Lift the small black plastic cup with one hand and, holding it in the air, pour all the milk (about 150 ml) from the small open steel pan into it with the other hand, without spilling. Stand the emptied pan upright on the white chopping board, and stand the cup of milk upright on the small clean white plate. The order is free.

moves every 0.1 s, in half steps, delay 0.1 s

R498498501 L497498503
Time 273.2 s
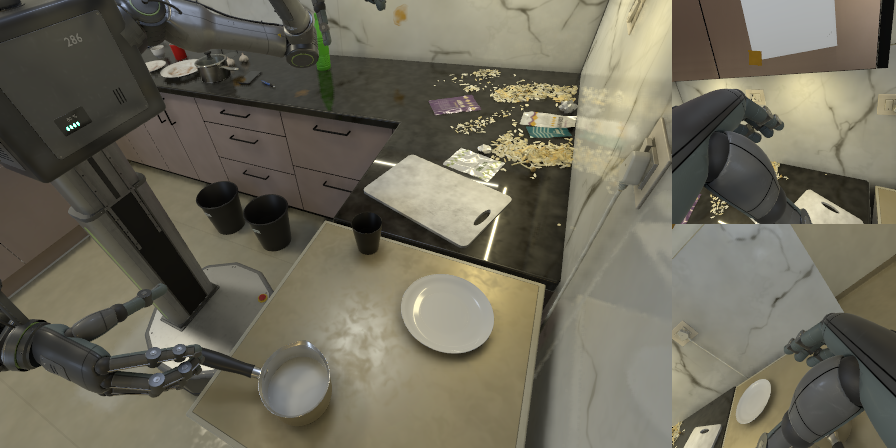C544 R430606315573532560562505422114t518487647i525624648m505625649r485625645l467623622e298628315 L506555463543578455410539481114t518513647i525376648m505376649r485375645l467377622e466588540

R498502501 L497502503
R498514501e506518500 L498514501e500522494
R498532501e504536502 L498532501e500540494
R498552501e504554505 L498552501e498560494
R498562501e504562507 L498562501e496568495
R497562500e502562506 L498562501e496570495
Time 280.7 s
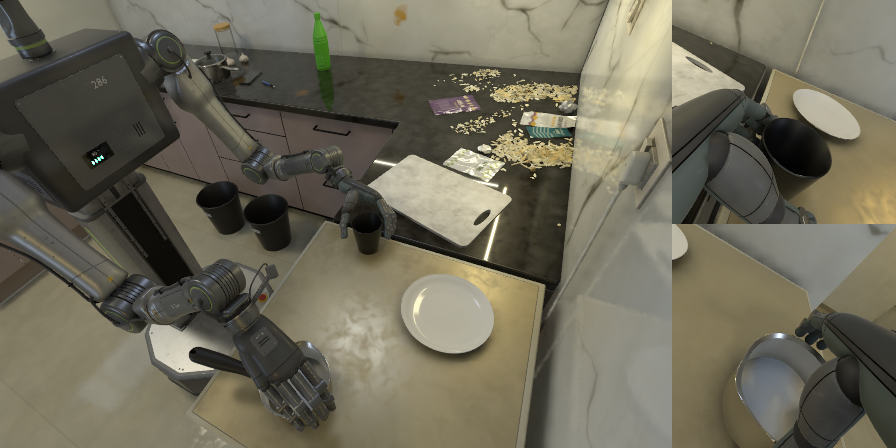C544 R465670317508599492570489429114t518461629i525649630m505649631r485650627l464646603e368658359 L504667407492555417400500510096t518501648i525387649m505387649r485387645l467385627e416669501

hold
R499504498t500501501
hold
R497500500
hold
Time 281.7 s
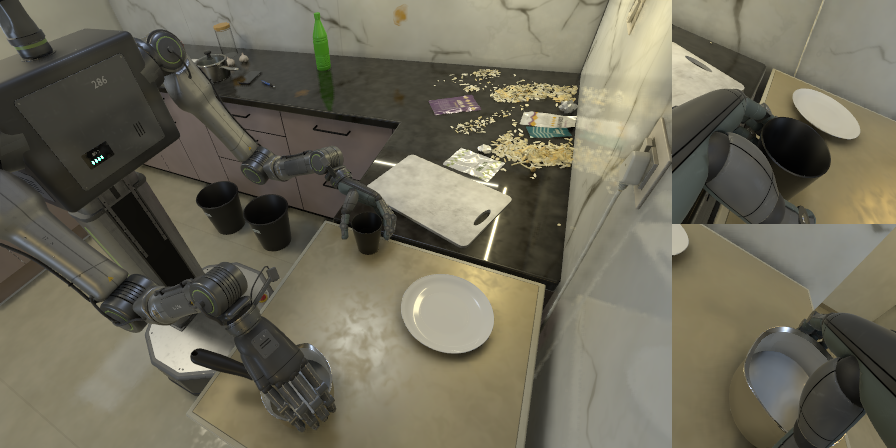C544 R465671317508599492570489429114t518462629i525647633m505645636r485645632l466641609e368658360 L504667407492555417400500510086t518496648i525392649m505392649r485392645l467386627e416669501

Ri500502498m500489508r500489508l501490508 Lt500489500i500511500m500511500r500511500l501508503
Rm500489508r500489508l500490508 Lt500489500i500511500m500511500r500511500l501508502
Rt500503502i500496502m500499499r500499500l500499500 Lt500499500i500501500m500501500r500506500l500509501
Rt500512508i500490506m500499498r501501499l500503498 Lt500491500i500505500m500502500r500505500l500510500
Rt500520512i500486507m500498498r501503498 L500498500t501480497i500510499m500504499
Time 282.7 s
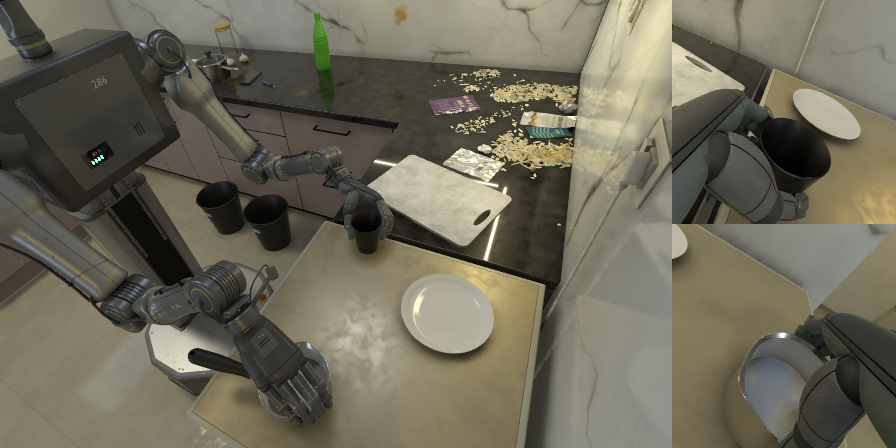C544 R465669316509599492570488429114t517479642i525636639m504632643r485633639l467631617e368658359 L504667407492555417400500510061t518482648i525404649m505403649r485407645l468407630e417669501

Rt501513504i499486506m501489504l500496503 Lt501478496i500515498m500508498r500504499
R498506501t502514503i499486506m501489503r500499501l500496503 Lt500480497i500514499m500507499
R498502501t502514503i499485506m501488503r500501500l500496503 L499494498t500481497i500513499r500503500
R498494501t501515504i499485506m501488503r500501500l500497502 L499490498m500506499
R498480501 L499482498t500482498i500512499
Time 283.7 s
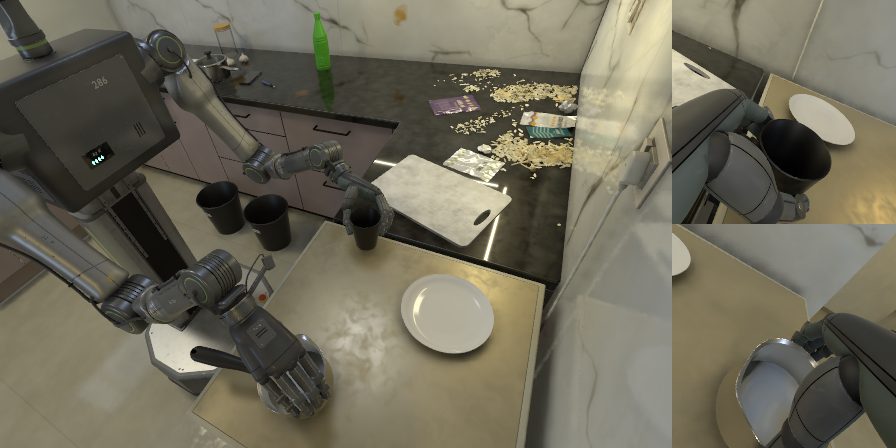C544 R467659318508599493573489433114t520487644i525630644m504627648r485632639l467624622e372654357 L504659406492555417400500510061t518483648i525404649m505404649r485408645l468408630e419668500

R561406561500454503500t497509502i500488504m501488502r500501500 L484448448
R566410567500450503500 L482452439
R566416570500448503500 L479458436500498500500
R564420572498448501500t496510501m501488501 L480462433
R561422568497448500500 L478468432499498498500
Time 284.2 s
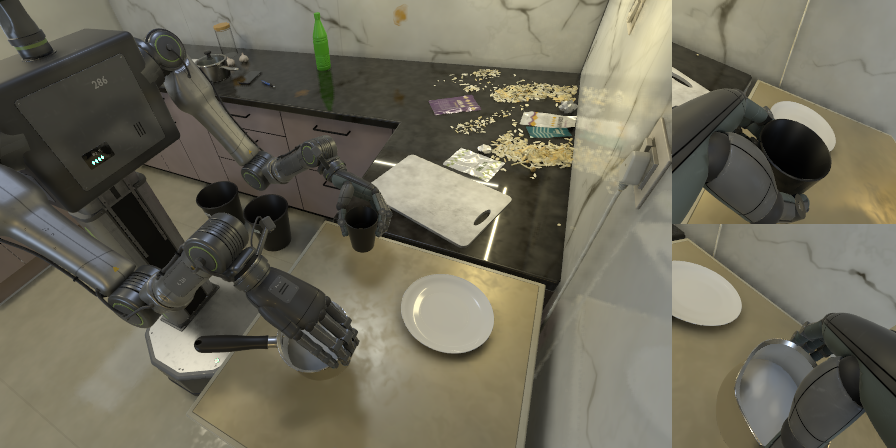C544 R480642331508600495592490461114t520486645i525630644m505627648r485633639l467624622e385642355 L501650394493555417400500508061t518483648i525404649m505404649r485408645l468408630e419666486

R559424565494450500500 L478472432
R560426557490450498500 L480474433500498500500
R560428551485452495500 L481476435500498500500
R562430544482452492500i500487504m501486502r500499500 L479478436
R563432543481454487500 L479482439500498500500
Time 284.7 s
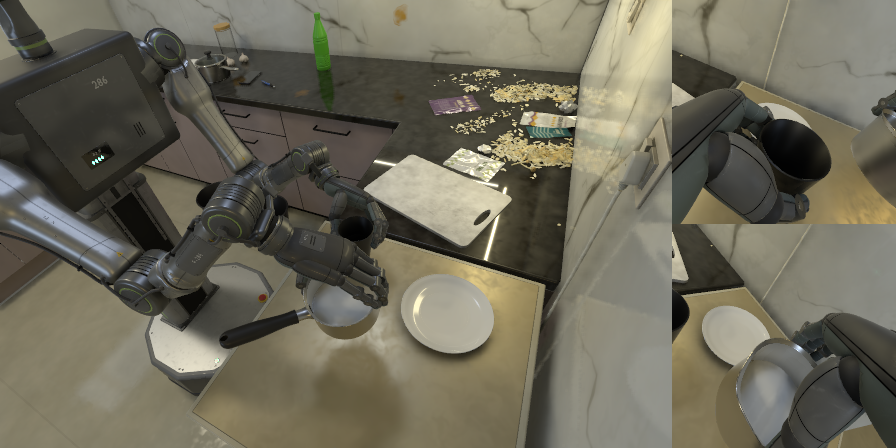C544 R493628343512599491599487496114t519487644i525630644m505628648r485633639l467624622e395630354 L498645380494554416400500507061t518483648i525404649m505404649r485408645l468408630e416663472

R562434542480454486500 L480484440
R559438541481456484500 L481484445500498500500
R555446540483460483500 L484488451500498500500
R548456538486464483500 L486490459
R539468533487470485500 L488492468499498498500
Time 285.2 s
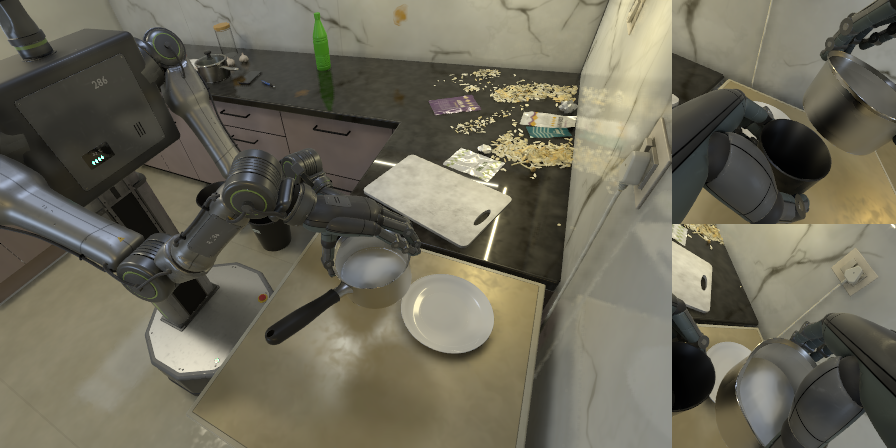C544 R507617350526595484594480528114t519487644i526630644m506628648r485632639l467624622e402620355 L495643369495555416400500506061t518483648i525404649m505404649r485408645l468408630e413660461

R528478526490476488500 L490494477
R517488520492484491500 L493496485
R509492513496488493500 L495498491
R502496509i499486504m500485501r500501500
hold
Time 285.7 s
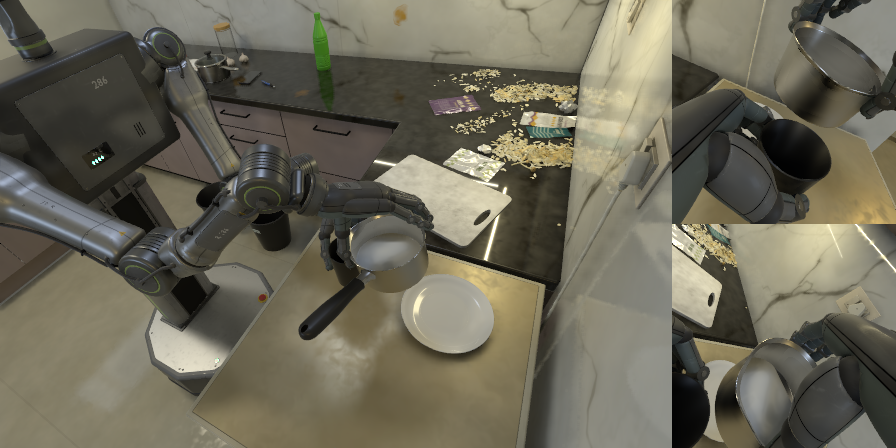C544 R512615354534593483588475541114t520487644i526630644m506627648r485632639l467624622e403618356 L494643365496554416400500505061t518483648i525404649m505404649r485408645l468408630e411660458

hold
hold
hold
hold
hold
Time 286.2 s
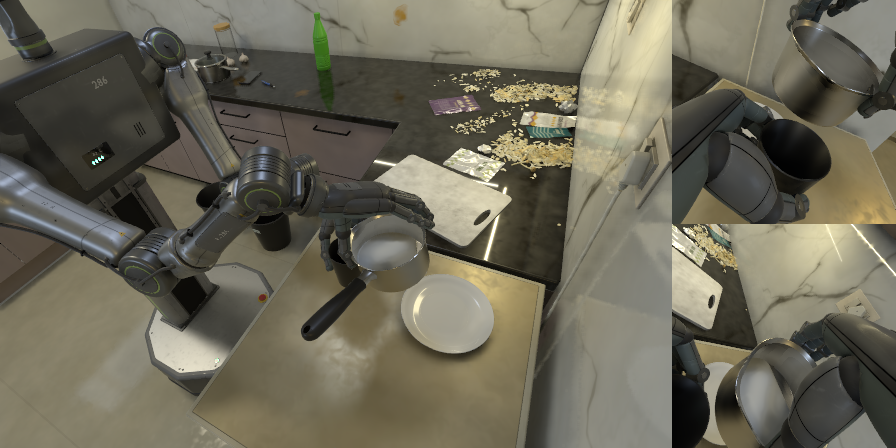C544 R512615354534593484588475541114t520487644i526630644m505627648r485633639l467624622e403618356 L494643365496554416400500505061t518483648i525404649m505404649r485408645l468408630e411660458

R495492504497500500500 L497496503
hold
Lt499483498m501505499r501503499
Rt496509501i499485504r500499500
L497498503
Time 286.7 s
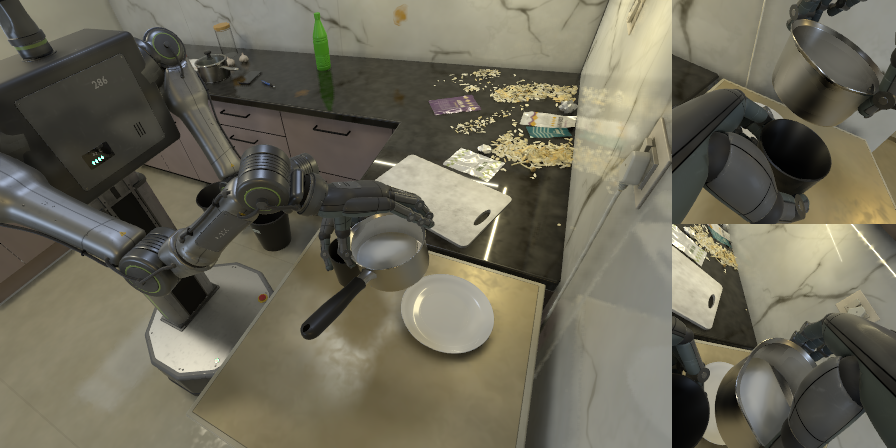C544 R512615354534592483588475541114t520487644i526630644m505627648r485633639l467624622e403618356 L494643365496554416400500505061t518483648i525405649m505404649r485408645l468408630e411660458

hold
hold
R494488505497500500500 L495492504
R491480508495500497500 L494486508500498500500
R485468516492498494500 L488476513
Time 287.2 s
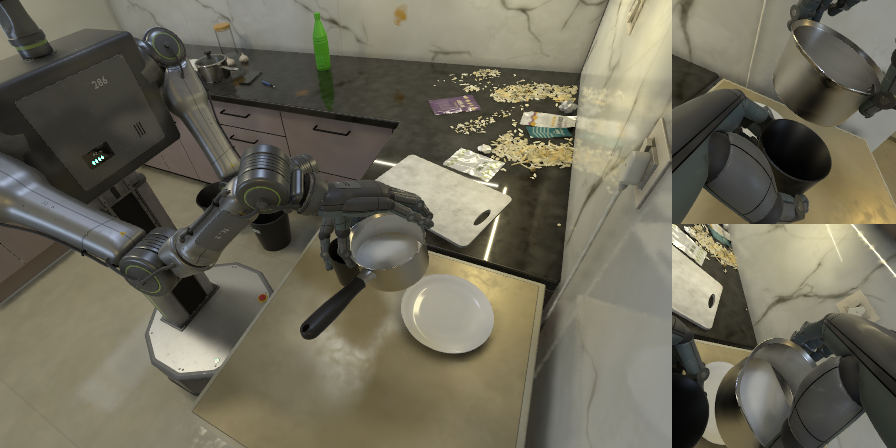C544 R511614354535592482588475541114t520487644i526630644m505627648r485632639l467624622e403619357 L493642366496554416400500505061t518483648i525405649m505404649r486407645l468408630e411660458

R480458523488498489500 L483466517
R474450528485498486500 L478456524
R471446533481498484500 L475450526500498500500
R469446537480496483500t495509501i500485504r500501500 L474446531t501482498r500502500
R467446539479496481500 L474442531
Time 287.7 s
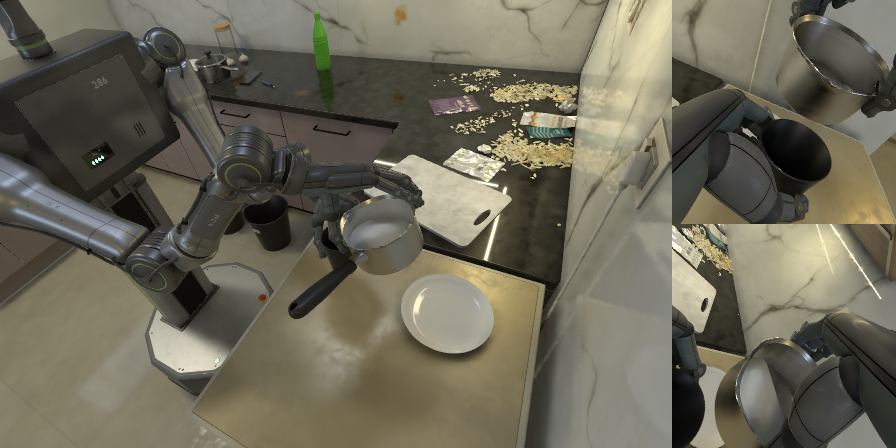C544 R507605359544586474584471546114t520486644i526630644m505627648r485632639l467624622e402622362 L490634370497554416400500503061t518483648i525405649m505404649r485407645l468408630e411660457

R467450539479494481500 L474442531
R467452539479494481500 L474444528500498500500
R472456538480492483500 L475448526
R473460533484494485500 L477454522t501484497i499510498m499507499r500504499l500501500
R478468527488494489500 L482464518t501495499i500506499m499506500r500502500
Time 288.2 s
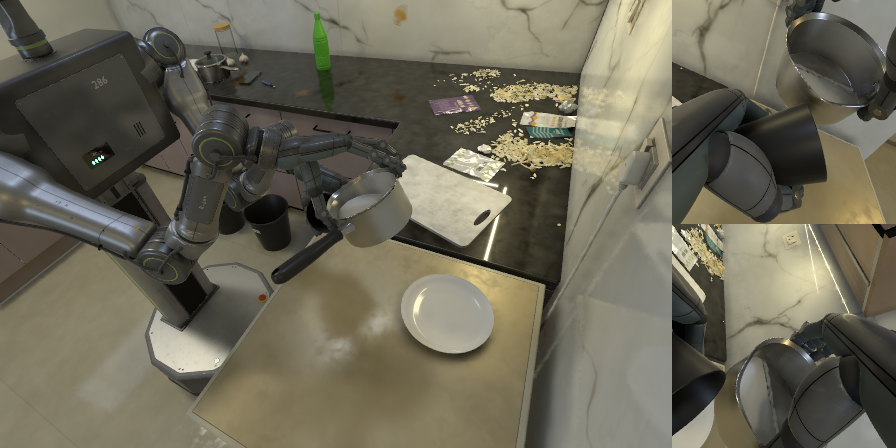C544 R502596366556576465578467553114t520486644i526629644m506627648r485633639l467624622e401627370 L485624376498554416400500502037t518467646i525415648m505409648r485410644l468408630e412659456

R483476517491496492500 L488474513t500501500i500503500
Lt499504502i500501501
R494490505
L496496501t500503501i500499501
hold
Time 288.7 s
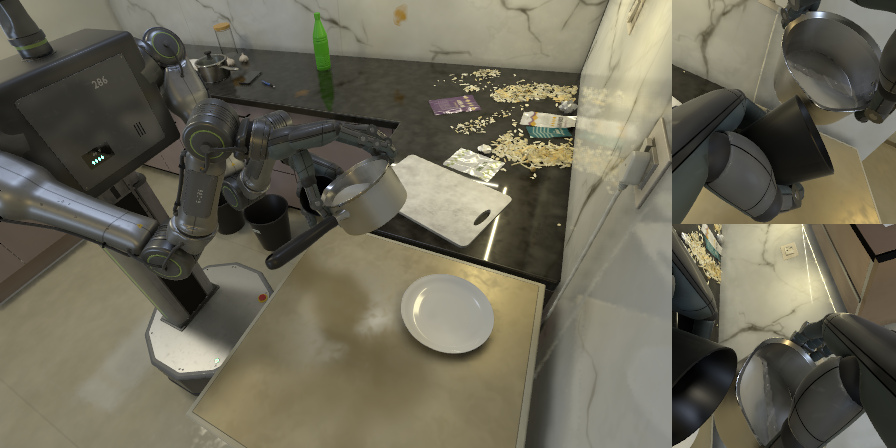C544 R501594368559572463576467556114t520486644i526629644m506627648r485633639l467624622e401628373 L484621377498554416400500502039t518472648i525416649m505414648r485411645l467409630e413658456

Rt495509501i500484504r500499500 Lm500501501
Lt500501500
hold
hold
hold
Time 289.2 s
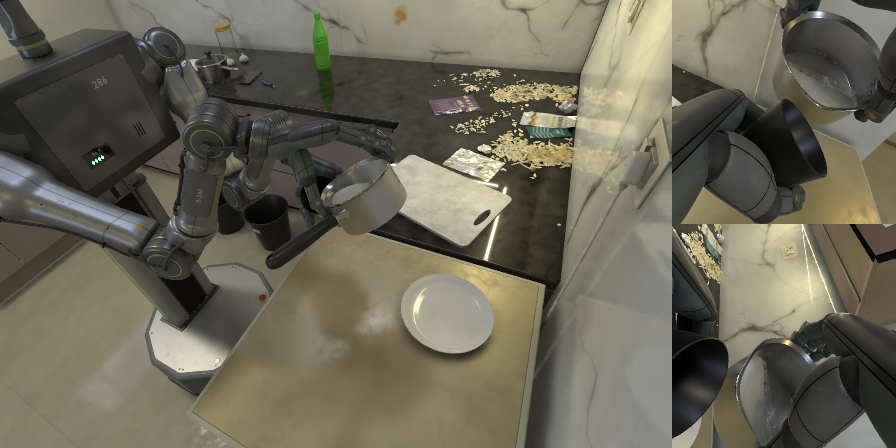C544 R501594368559572464576467556114t520486644i527629644m506627648r485632639l467624622e401628373 L484621377498554416400500502042t517474648i525415649m505415649r485411645l467409630e413658456

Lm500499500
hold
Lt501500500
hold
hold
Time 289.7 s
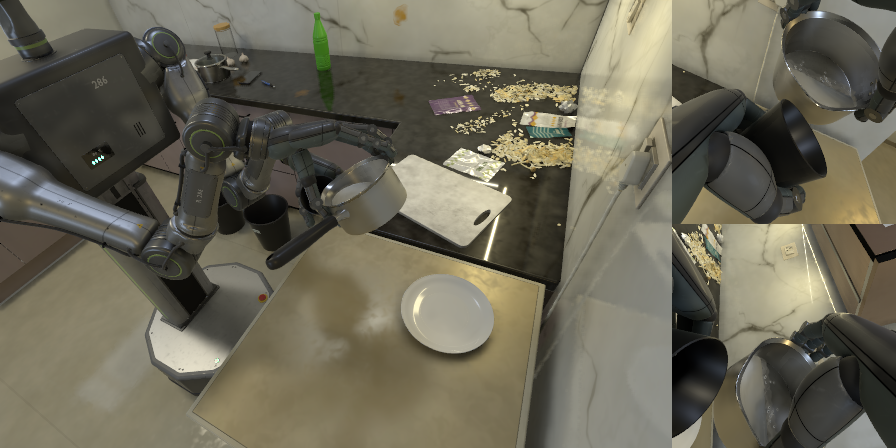C544 R501594368559572464576467556114t520486644i527629644m506627648r485632639l467624622e401628373 L484621377498554416400500502043t518475648i525415649m505414649r485411645l467409630e413658456

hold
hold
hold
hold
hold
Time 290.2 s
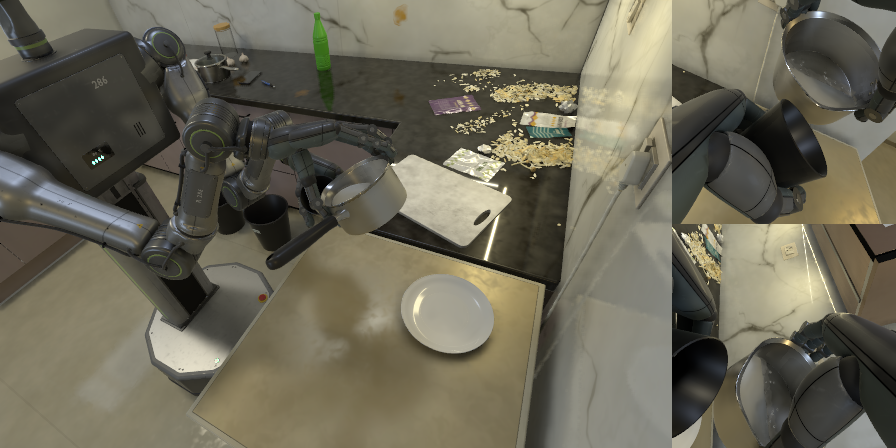C544 R501594368559572464576467556114t520486644i527629644m506627648r485632639l467624622e401628373 L484621377498554416400500502043t518475648i525415649m505414649r485411645l467409630e413658456

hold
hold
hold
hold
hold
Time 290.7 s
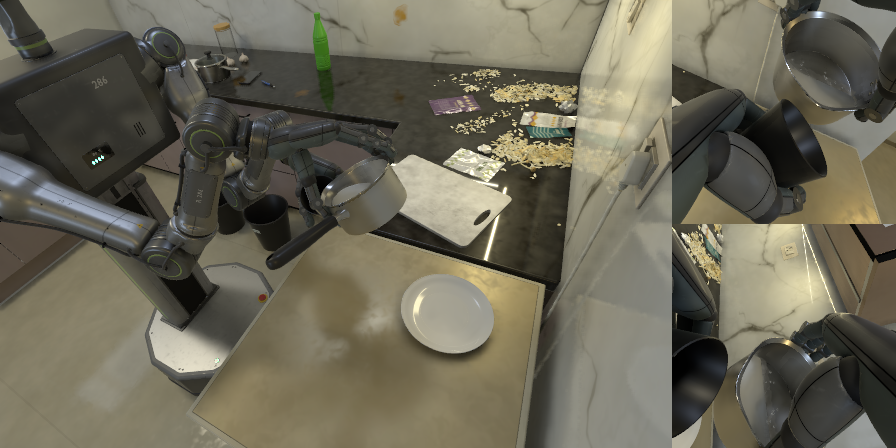C544 R501594368559572463576467556114t520486644i527629644m506627648r485632639l467624622e401628373 L484621377498554416400500502043t518475648i525415649m505414649r485411645l467409630e413658456

L498506504497500500500
R497490503500500500500 L498518507494502500500
R497486503501500504500 L500538513489504499500
R498482504502500506500 L502556517482506500500
R500478506503498510500 L504578523476508502500
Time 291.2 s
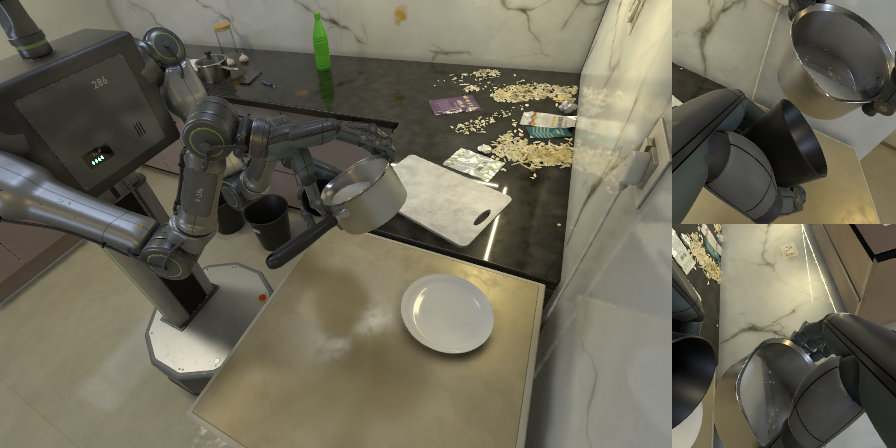C544 R501593369557574464576468556114t520486644i527629644m506627648r485632639l467624622e402626372 L484626379497550413400500504043t518475648i525415649m505414649r485411645l467409630e410662461

R501476507505498512500 L506596529469510503500
R501472507506498513500 L507610533466512503500
R501470507506498513500 L509616535464512504500
R500470506506498513500 L507614533466512503500
R500470506506498513500 L508608530469510503500
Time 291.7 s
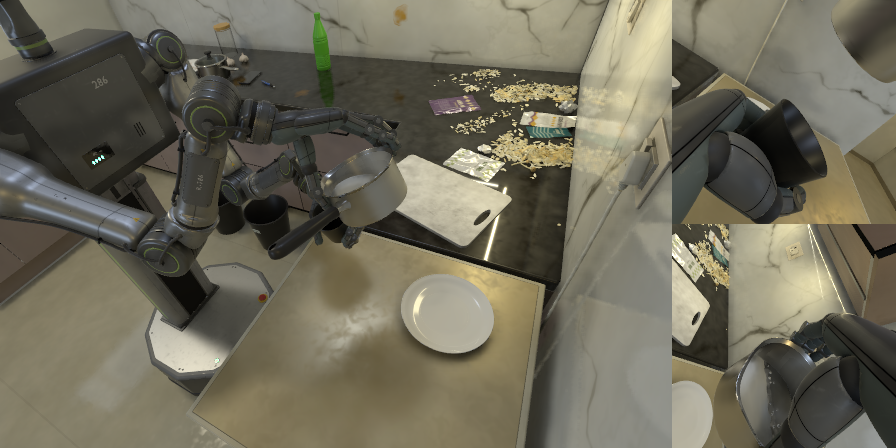C544 R502589370551580468578472555114t520486644i527629644m506627648r485632639l467624622e406618368 L486647384487529405401500513043t518475648i525415649m505414649r485411645l467409630e402672480

R498474504505498512500 L505596525474508504500
R498478501503498510500 L504584520481504503500
R497482503 L502564511489502502500
R498486501501500504500t496509501i498484504r500501500 L499548508
R497488503 L498530504
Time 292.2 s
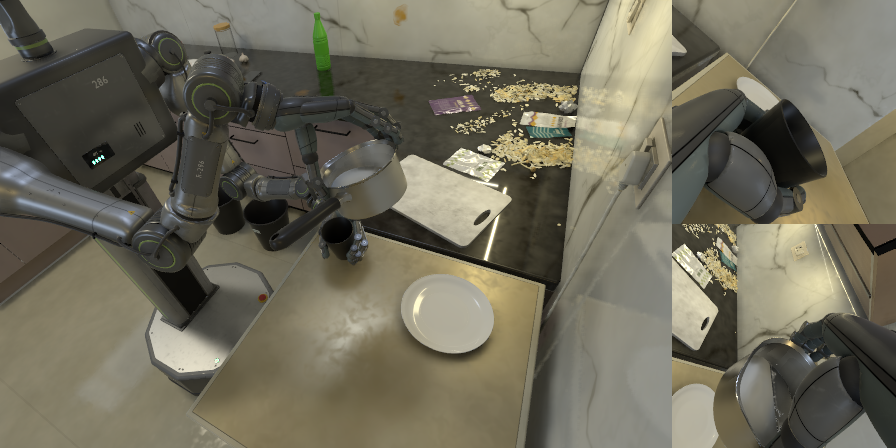C544 R502586371546584471580476556114t520486644i527628644m506627648r485632639l467624622e409611365 L487663387483516403401500517043t518475648i525415649m505414649r485411645l467409630e399674489

R496490501501500502500 L497518500
L497508500
hold
hold
hold
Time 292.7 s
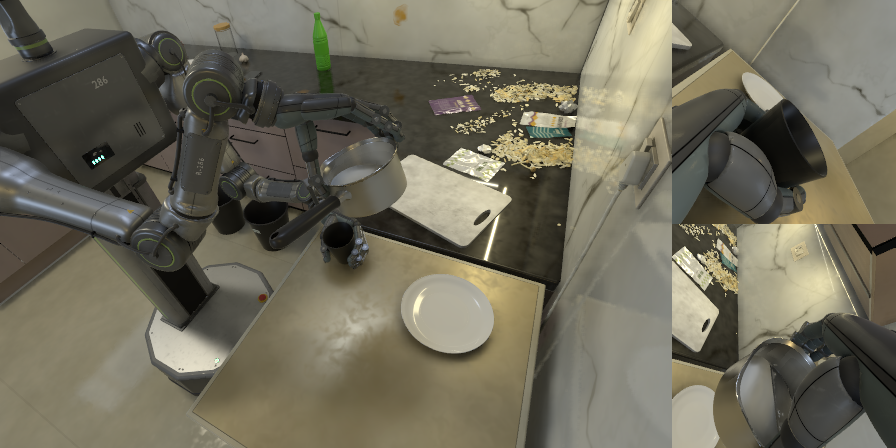C544 R502585371545585472580476555114t520486644i526628644m506626648r485633639l467624622e409611365 L487666388483516403401500517043t518475648i525415649m505414649r485411645l467409630e398674489

hold
hold
L496496498
R496496498
hold
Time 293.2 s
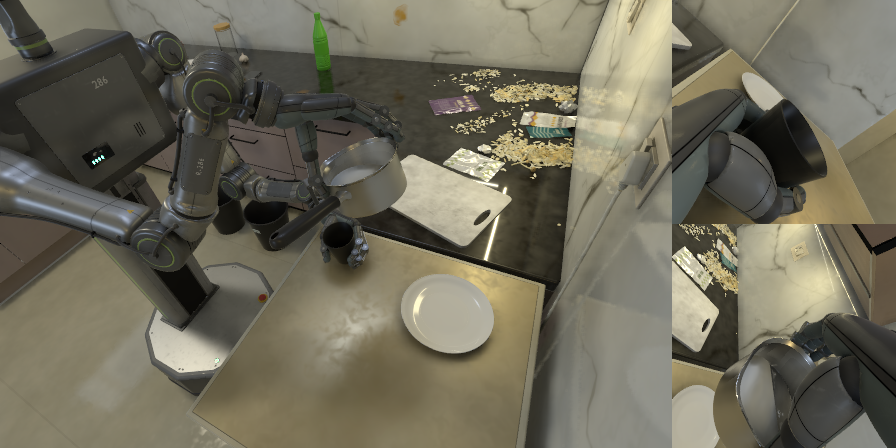C544 R502585371545585472580476555114t520486644i526628644m506626648r485633639l467624622e409611365 L487665387483516403401500517043t518475648i525415649m505414649r485411645l467409630e398674489

hold
L497496500
hold
hold
L497500500
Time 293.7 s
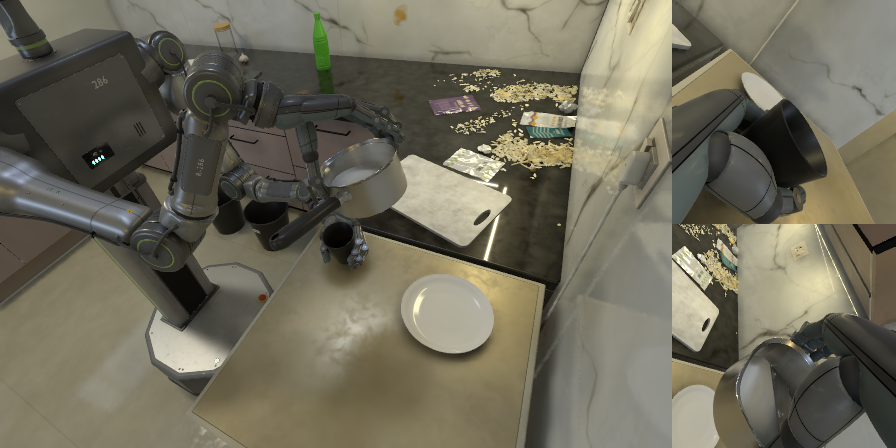C544 R502585371545585472580476555114t520486644i526628644m506626648r485633639l467624622e409611364 L487665387483516403401500517043t518475648i525415649m505414649r485411645l467409630e398674489

L497502500
Lt500501500i500499500m500499500r500499500l500499500
hold
Lt500502500i500498500m500498500r500498500l500498500
Lt500502500i500498500m500498500r500498500l500498500
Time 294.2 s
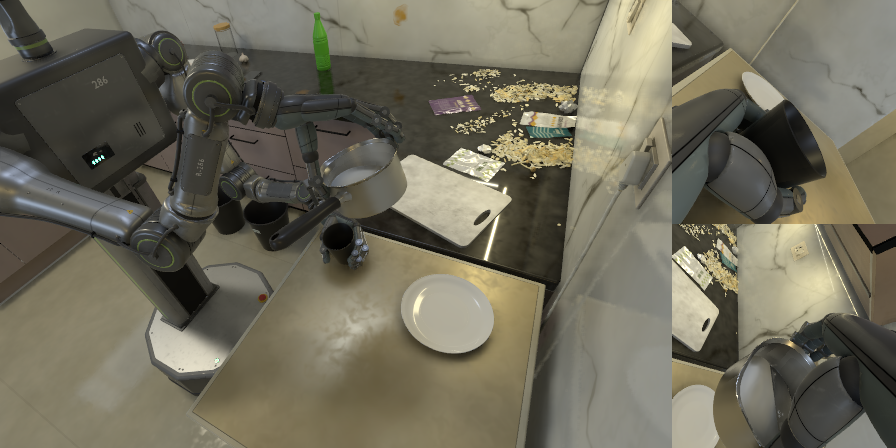C544 R502585371545585472580476555114t520486644i526628644m506626648r485633639l467624622e409611364 L487666387483516403401500517045t518476648i525414649m504413649r485410645l467408630e398674489

Lt500506500i500494500m500494500r500495500l500495500
Rt494509501i500484504r500499500 Lt500510500i500489500m500492500r500492500l500492500
Lt500513500i500486499m500490500r500490500l500491500
Lt500512500i500489500m500490500r500489500l500491500
L498496501502500499500t500510500i500491500m500489500r500489500l501493499
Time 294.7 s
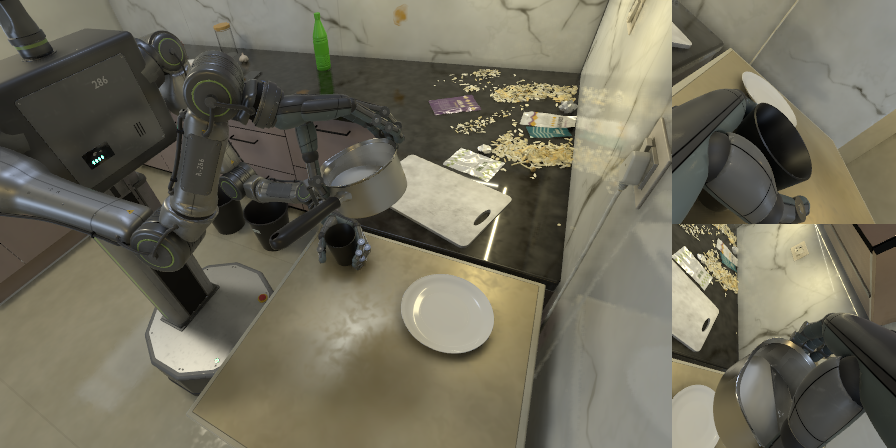C544 R502585371545585472580476555114t520486644i527628644m506626648r485632639l467624622e409611364 L487666387483516403401500517072t518490648i525399649m504401649r485398645l467396630e398674489

L500496506504500499500t500510500i500491500m500489500r500489500l501493498
L501496510511500498500t500510500i500490500m500489500r500489500l500491496
L502494517519500497500r500493500l499492497
L503494521525500495500t500503500r500498500l499493497
L504494526527500495500r500501500l499496499
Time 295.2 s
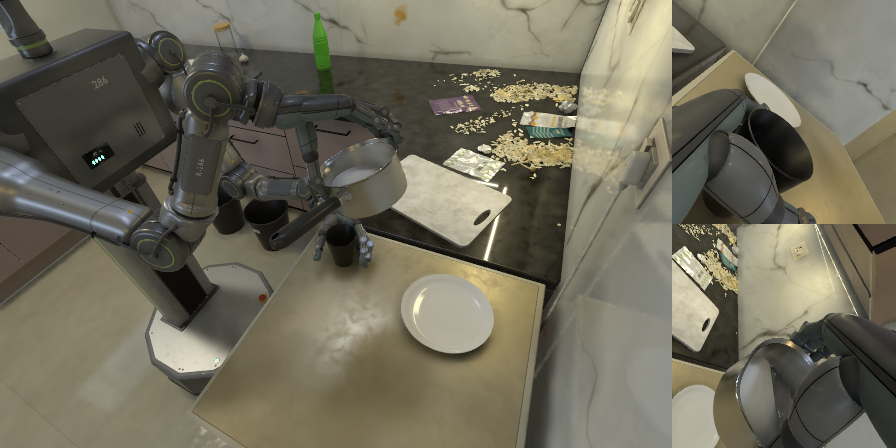C544 R502585371545585472580476555114t520486644i527628644m506626648r485632639l467624622e409611364 L487666390484525404401500517098t518503648i525387649m504387649r485384645l468388628e399674490

L505494527530500495500
L506494529532500494500
L507494526530500495500
L504496523526500496500
L502496517520500496500
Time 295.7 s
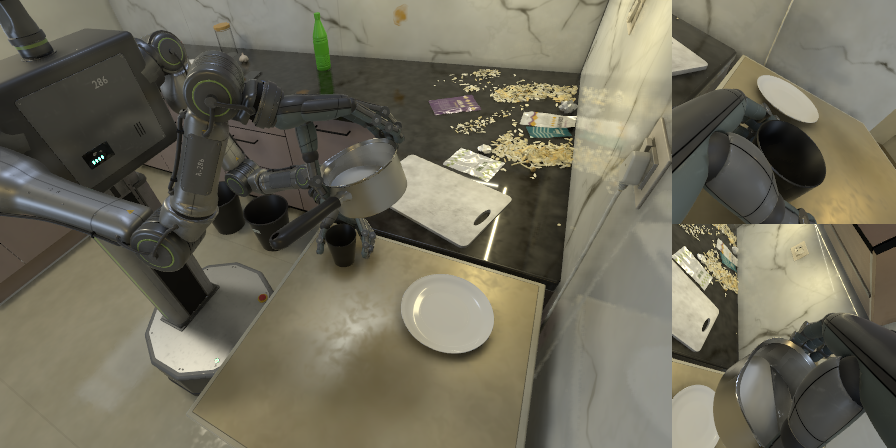C544 R502585371545585472580476555114t520486644i527628644m506626648r485632639l467624622e409611364 L489666395485544412401500517098t518502648i525386649m504387649r485385645l467385626e404673492

L500496513513500497500
hold
L498496504504500499500
hold
L497496500
